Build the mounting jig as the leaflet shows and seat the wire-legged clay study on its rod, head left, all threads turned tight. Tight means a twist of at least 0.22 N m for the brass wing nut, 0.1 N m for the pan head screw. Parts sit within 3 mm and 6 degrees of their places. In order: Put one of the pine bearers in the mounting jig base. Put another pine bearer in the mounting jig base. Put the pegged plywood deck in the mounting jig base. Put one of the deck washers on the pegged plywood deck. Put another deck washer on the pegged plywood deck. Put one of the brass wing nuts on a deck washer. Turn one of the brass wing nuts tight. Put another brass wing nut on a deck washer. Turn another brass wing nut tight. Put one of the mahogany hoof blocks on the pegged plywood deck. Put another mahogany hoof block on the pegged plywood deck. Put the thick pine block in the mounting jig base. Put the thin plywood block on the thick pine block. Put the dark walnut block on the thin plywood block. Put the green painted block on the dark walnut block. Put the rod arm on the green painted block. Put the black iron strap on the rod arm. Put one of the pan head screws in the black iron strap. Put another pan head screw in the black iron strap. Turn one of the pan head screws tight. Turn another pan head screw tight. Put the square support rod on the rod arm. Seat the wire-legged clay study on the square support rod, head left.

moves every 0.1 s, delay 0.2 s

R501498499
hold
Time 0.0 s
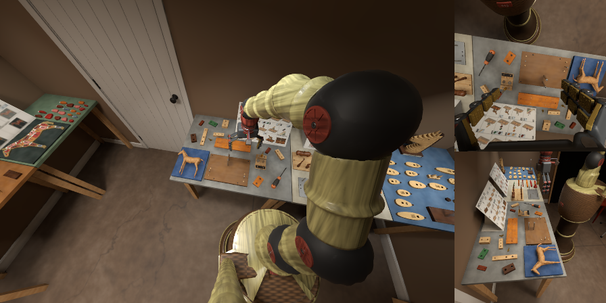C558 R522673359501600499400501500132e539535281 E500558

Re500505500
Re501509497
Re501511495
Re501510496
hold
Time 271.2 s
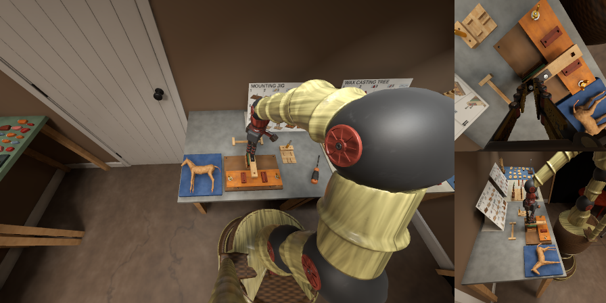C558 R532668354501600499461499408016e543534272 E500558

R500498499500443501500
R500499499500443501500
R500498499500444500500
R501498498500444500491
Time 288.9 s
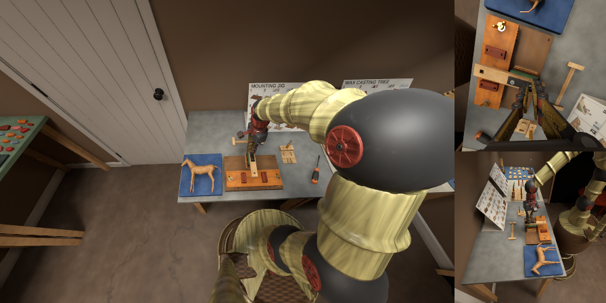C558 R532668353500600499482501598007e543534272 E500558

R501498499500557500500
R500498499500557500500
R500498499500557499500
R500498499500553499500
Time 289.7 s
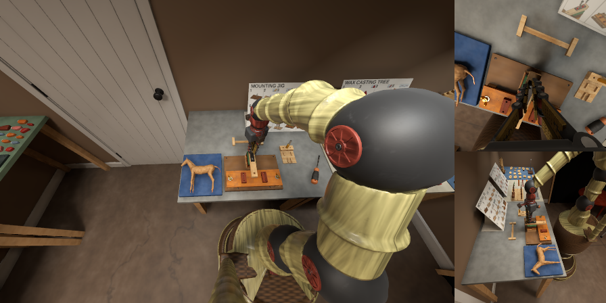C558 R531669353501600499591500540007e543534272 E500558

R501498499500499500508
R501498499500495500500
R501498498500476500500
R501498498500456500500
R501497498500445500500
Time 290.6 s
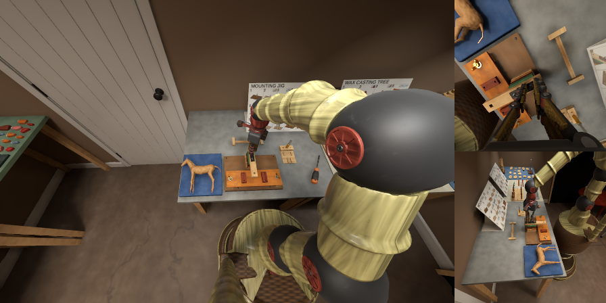C558 R531668353501600499522500598015e543534272 E500558

R502498499499443500500
R501498500500443501500
R501499499500444501500
R502499499500444500500
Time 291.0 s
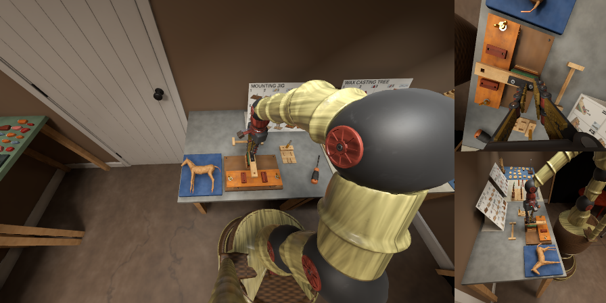C558 R532668353500600499435501576015e543534272 E500558

R502499499500443500500
R501498500500443500500
R501498500500443500500
R501498500500443500500
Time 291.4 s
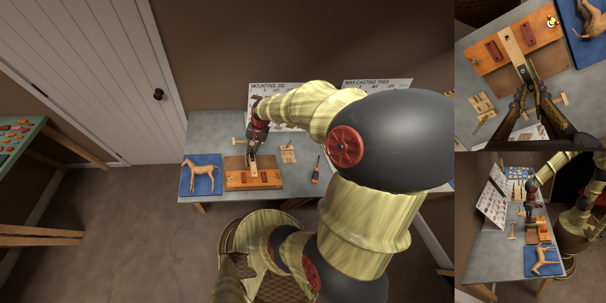C558 R532668353501600499401501516015e543534272 E500558

R501499500500443500500
R501499500500443500500
R500499499500443500500
R500498499500444500500
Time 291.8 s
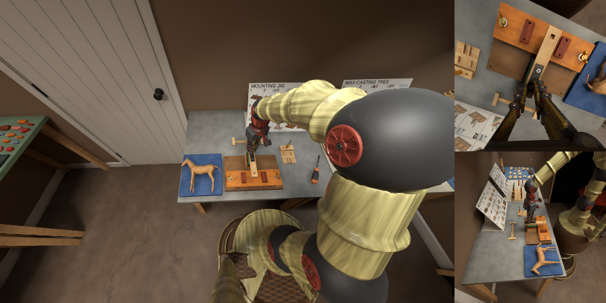C558 R532668354501600499421500439015e543534272 E500558

R500498499500444500500
R500498499500443500500
R500499499500443500500
R501499499500443500500
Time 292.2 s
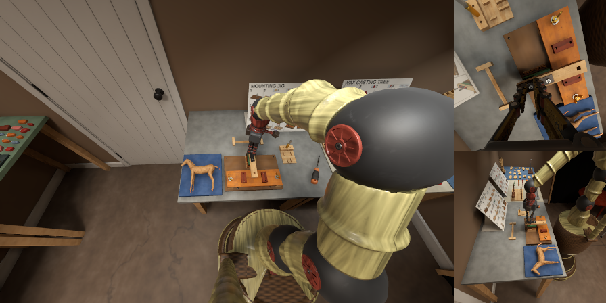C558 R531668354501600499501499400015e543534272 E500558

R501499499500443500500
R501499499500443500500
R500499498500443500500
R500500498500443500500
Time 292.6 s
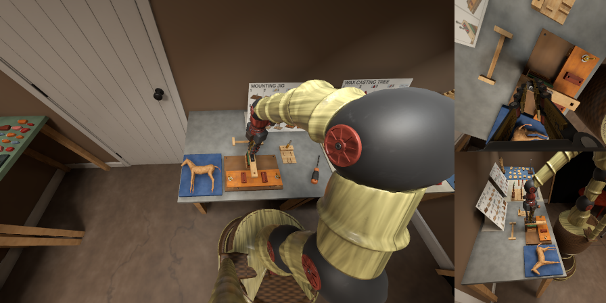C558 R531668354501600499573499432016e543534272 E500558

R500501498499447500485
R501501499500466500500
R501500499500487501500
hold
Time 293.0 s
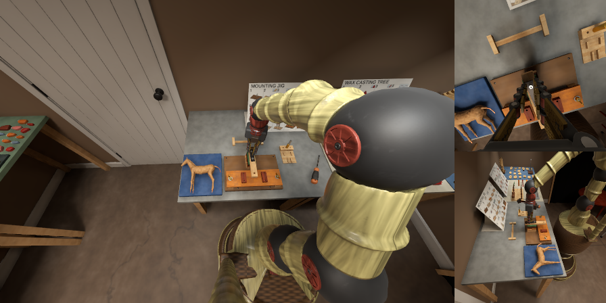C558 R531668354501600499599499486015e542534273 E500558

hold
hold
R501500499
hold
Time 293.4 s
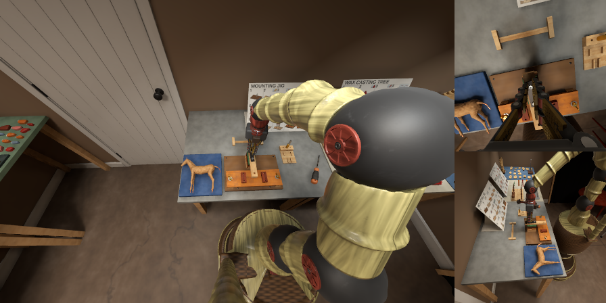C558 R531669353501600499599499487008e542534272 E500558

R501500499500500500500
hold
hold
hold
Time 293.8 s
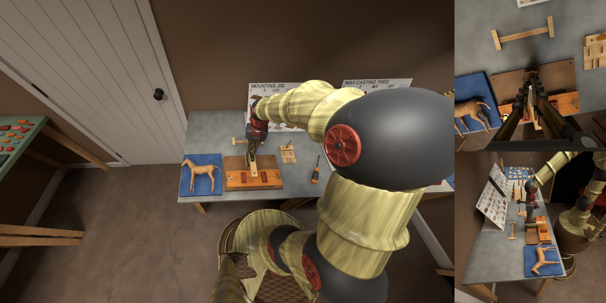C558 R531668354501600499599499487006e543534273 E500558

R501500500500523500500
R501500500500546500500
R502500500500557500500
R502500500501558501500
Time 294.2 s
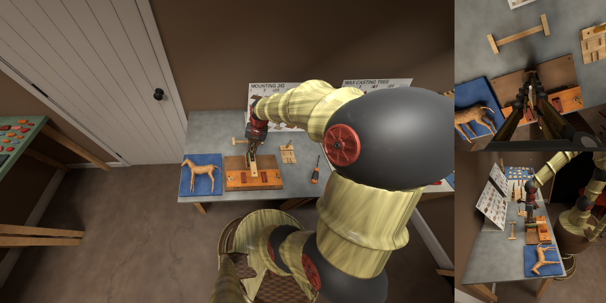C558 R531668354501600499591498458006e542534273 E500558

R502500500501558500500
R502500499501558500500
R502500499500558500500
R502500499500558500500
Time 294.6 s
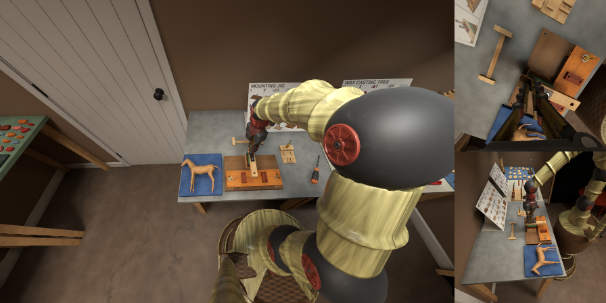C558 R531668354501600499522499402006e543534273 E500558

R502499499500558500500
R502499498501559500500
R502499498501559500500
R502499498500558500500
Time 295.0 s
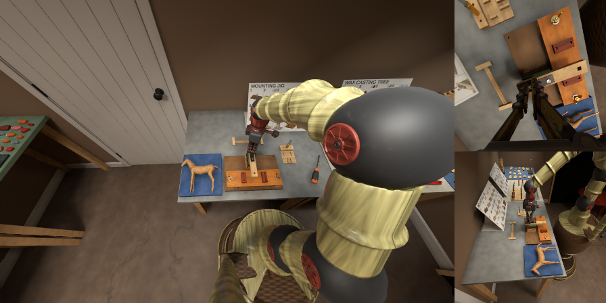C558 R532668354501600499452499413006e543534273 E500558

R502499498500557500500
R502499498500557500500
R501499498500557500500
R501499498500557500500
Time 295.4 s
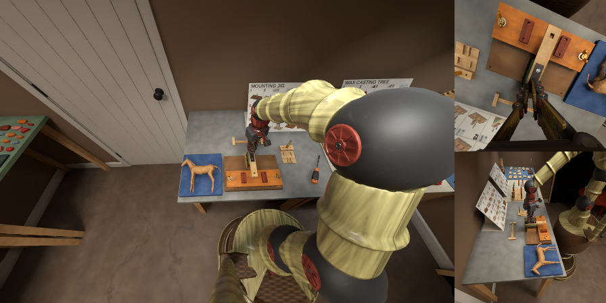C558 R532669353501600499403500476006e543534272 E500558

R501499498500557500500
R501499498500557500500
R500499498500557500500
R500499498500555499500
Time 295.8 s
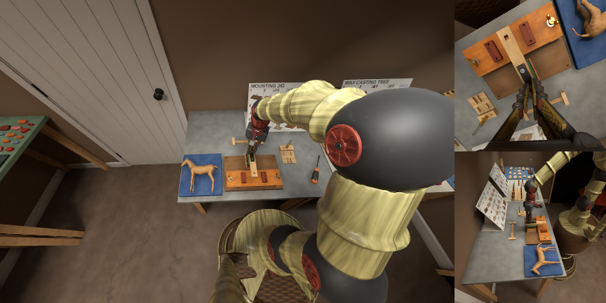C558 R532669353500600499422501562006e543534272 E500558

R500499498500543500500
R500499499500529500500
R501499499500521500500
R500499499500519500500
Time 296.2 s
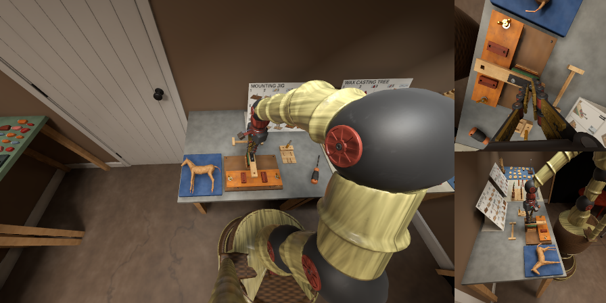C558 R532669353500600499463501593006e543534272 E500558

R500499499500519500500
R500499499500519500500
R500499499500519500500
R501499499500520500500
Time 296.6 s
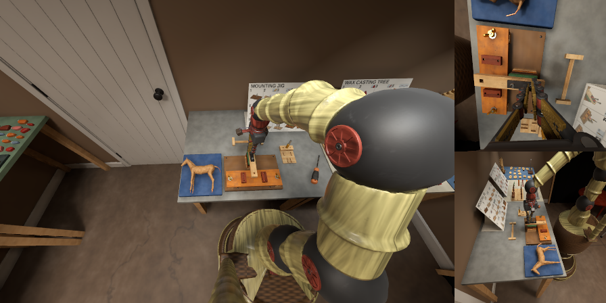C558 R531669353501600499489501599005e543534272 E500558

R501499499500520500500
R501499499500496500500
hold
hold
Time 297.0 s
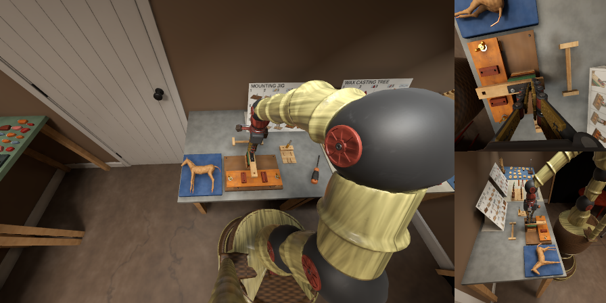C558 R532669353500600499505501600005e543534272 E500558

hold
hold
R501499499500516500500
R500499499500533500500
R500499499500542500500
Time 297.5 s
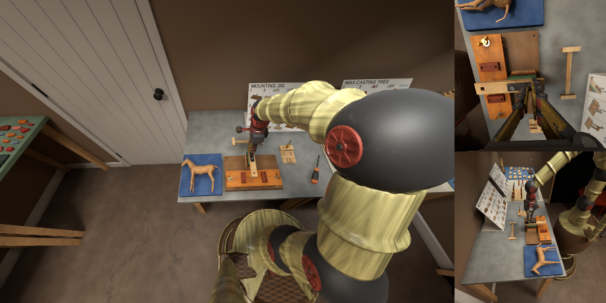C558 R531669353500600499507501600005e543534272 E500558

R500499500500543500500
R501499500500543500500
R501499500500541500500
R501499499500527500500
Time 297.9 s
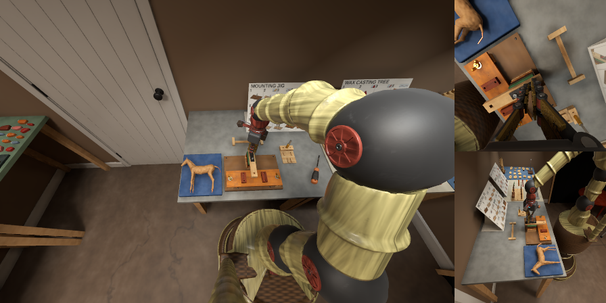C558 R531669353500600499561501579005e543534272 E500558

hold
hold
hold
hold
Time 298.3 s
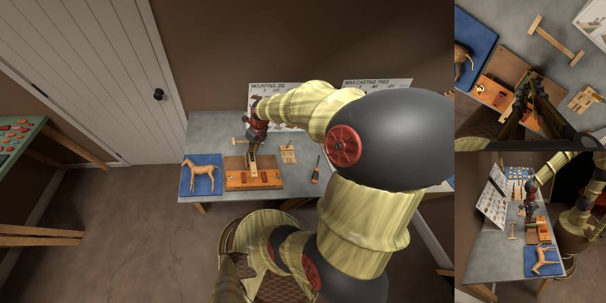C558 R531669353500600499578500563006e543534272 E500558

R501499498500501500510
R501499498500501500509
R501499498500500500500
hold
hold
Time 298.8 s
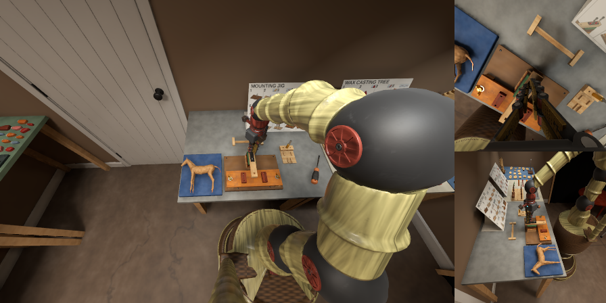C558 R531668353501600499578500563008e543534272 E500558

hold
R502500498500497500500
R502498498500479500500
R503496498499458500500
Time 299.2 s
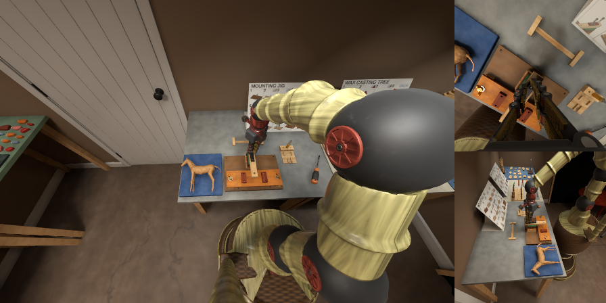C558 R531668353500600499577500564015e543534272 E500558

R503494498499447500500
R503493499500445500500
R503493499500445500500
R502493499500446500500
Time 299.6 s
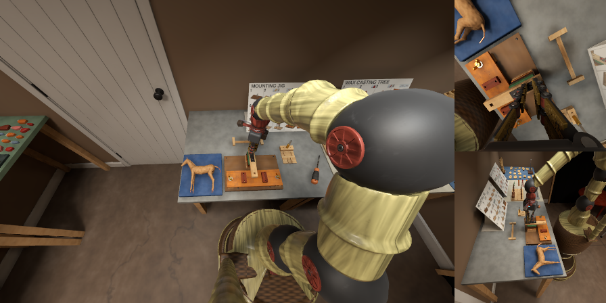C558 R532667353500600499521501598016e543533271 E500558

R501495498500446500500
R501497496500446500500
R501498494500446500500
R502498492500446501500
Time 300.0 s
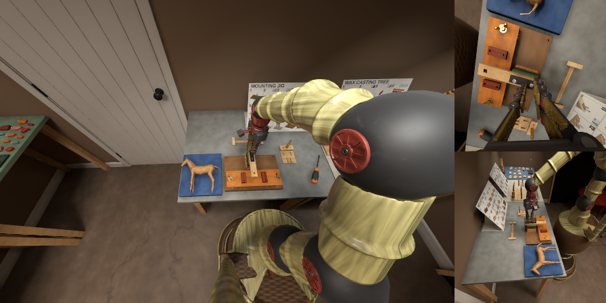C558 R532666352501600499447502584016e543533270 E500558

R502499491500446501500
R502499489500446500500
R501499489500446500500
R501498489500446500500
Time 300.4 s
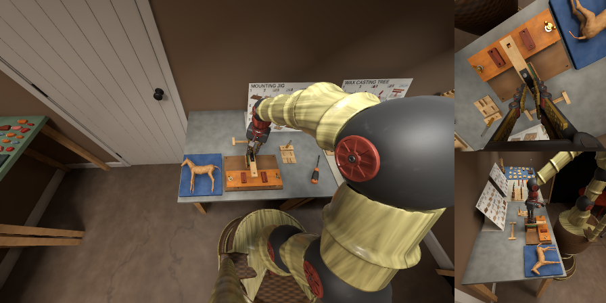C558 R532666349500600499403501523016e543532267 E500558

R502499489499446500500
R502498490499446500500
R501499491500446500500
R500499492500446500500
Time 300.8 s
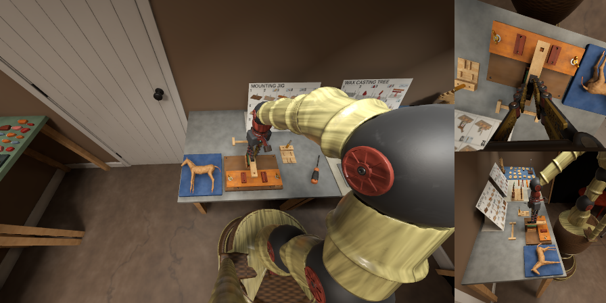C558 R532666345501600499415500448016e544532264 E500558

R500499494500446500500
R501498497500446500500
R501499498500445501500
R500500499499445500500
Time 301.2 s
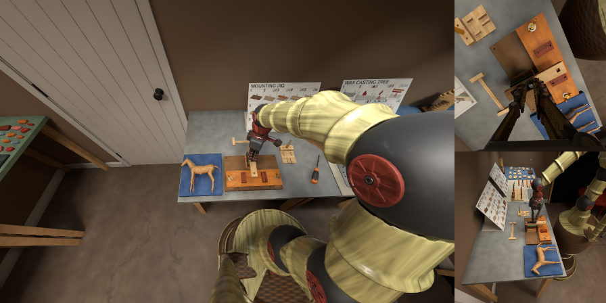C558 R532666343501600499476499403016e544532262 E500558

R500501499500446500500
R500501499500446500500
R501501498500446501500
R501502498500446501500
